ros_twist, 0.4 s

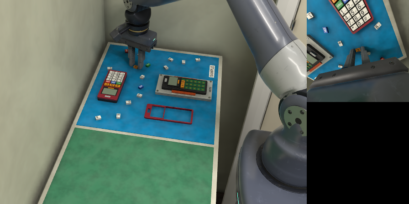R 488 -376 18, 1 0 -100, 94 -34 1, 20. Base. Camera 318 643 772, 8 -74 -66, -99 -15 5

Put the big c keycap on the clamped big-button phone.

twist: {linear: {x: 0.001, y: 0.001, z: 0.002}, angular: {x: 0.00, y: 0.01, z: 0.00}}
gripper: {position: 0.011}
cmd_vel: {linear: {x: 0.000, y: 0.000}, angular: {z: 0.000}}
